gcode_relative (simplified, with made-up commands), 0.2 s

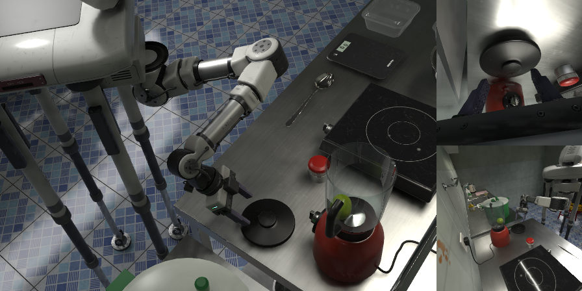R 451 -396 92, 58 -13 -81, 23 97 1, 72. Camera 433 -1095 1167, -2 65 -76, 99 -10 -12

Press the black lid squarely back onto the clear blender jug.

G91 G1 X-1.8 Y0.7 Z-4.2
